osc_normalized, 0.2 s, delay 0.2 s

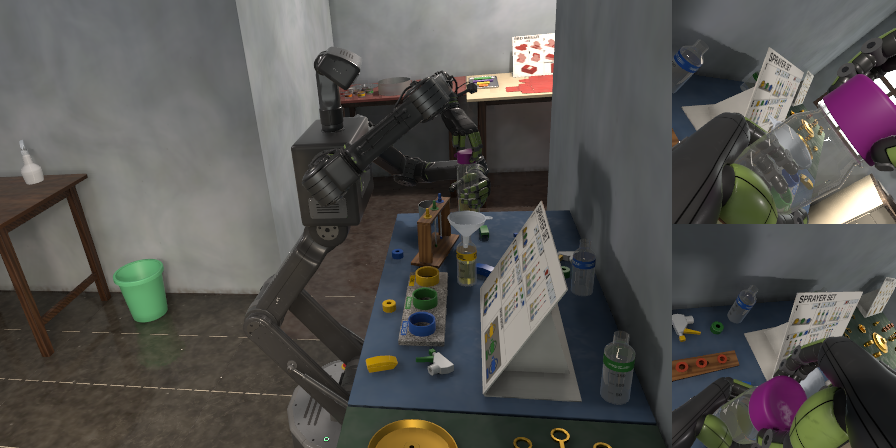R 389 84 1118, 2 -2 -100, 57 -82 2, 47, tips 17 15 125, 25 77 125, 7 78 125, -10 43 56, -22 42 51. L 372 48 1020, -65 -76 -4, -76 65 3, 25, tips 14 -13 123, 22 -60 127, 4 -47 124, -13 -54 120, -29 -71 109. Base. Camera 392 -1496 1642, -23 88 -41, 97 20 -11

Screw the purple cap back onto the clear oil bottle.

[0.000, 0.000, 0.000, 0.000, 0.000, 0.000, -0.08, -0.001, -0.079, 0.007, 0.010, 0.048, 0.006, -0.001, 0.052, 0.007, 0.000, 0.000, 0.000, 0.000, 0.000, 0.000, 0.000, 0.000, 0.000, 0.000, 0.000, 0.000, 0.80, 0.000, 0.000, 0.000, 0.000, 0.000, 0.000, 0.000, 0.000, 0.000, 0.000, 0.000, 0.000, 0.000, 0.000, 0.000, 0.000, 0.000, 0.000]
